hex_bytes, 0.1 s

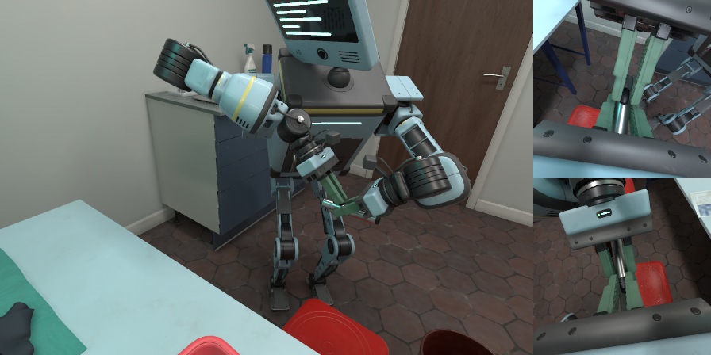R 190 352 616, 56 73 -39, -57 0 -82, 12. L 197 382 612, -63 65 43, 56 -1 83, 23. Camera 1222, 1 44 90, 100 -3 0

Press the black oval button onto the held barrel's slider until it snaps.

7F580080D800800800FFF800800800800800800FFF
